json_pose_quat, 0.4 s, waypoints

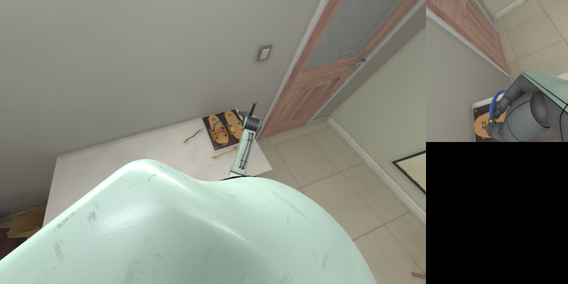R 647 320 1029, 29 86 -43, 60 -51 -61, 0, tips 20 43 148, 21 71 150, 8 54 76, -13 52 68. Base. Head 43 60. Camera 79 45 1721, 37 34 -87, 68 -74 0
{"arm": {"position": [0.647, 0.320, 1.029], "rotation": [0.449, -0.819, -0.208, -0.291], "gripper": 0.000, "thumb": [0.020, 0.043, 0.148], "index": [0.021, 0.071, 0.150], "middle": [0.008, 0.054, 0.076], "ring": [-0.013, 0.052, 0.068]}, "base": [0.000, 0.000, 0.000], "head": [0.743, 1.049]}

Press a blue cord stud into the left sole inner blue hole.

{"arm": {"position": [0.644, 0.341, 0.956], "rotation": [0.387, -0.845, -0.139, -0.343], "thumb": [0.021, 0.061, 0.142], "index": [0.024, 0.053, 0.143]}}
